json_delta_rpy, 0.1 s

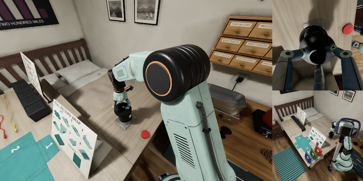R 484 122 197, -2 0 -100, -99 15 1, 43, tips 0 -29 145, 26 15 145, -25 15 145. Base. Camera 51 181 719, 70 -26 -66, -35 -94 0

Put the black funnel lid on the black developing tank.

{"arm": {"position": {"x": 6.0, "y": -5.6, "z": -2.7}, "rotation": {"roll": -0.1, "pitch": -0.2, "yaw": 0.0}, "grip": 0.20}}
